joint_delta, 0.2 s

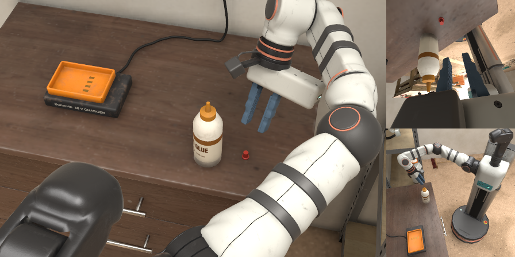R joints -13 105 63 -53 105 -137, 325 -427 137, -17 41 -89, -92 -38 0, 24. Torso joints 701. Camera -160 -23 902, 53 -31 -79, -52 -85 -1

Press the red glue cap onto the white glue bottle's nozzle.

R432483448547458514500
